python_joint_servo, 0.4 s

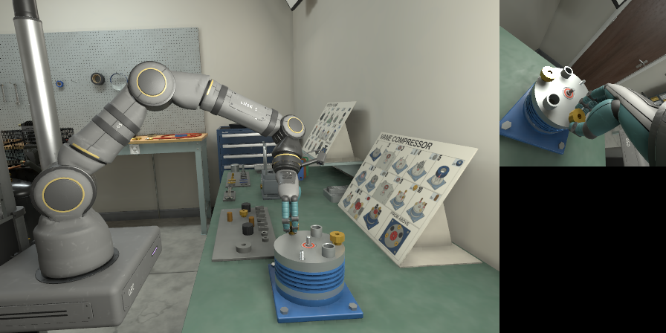R joints -25 37 -14 81 -25 82 126, 504 17 121, 2 -1 -100, -26 -96 0, 21, tips 12 21 104, 20 55 105, 5 55 105. Torso joints 486. Base. Camera 407 -560 368, 2 98 -20, 100 -3 -4
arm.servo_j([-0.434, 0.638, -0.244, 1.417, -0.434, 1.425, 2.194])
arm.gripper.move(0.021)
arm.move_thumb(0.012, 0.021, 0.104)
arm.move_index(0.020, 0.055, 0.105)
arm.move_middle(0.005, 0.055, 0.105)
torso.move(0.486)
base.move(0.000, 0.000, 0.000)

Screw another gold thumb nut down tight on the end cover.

arm.servo_j([-0.382, 0.813, -0.279, 1.143, -0.246, 1.693, 2.421])
arm.gripper.move(0.007)
arm.move_thumb(0.013, 0.022, 0.104)
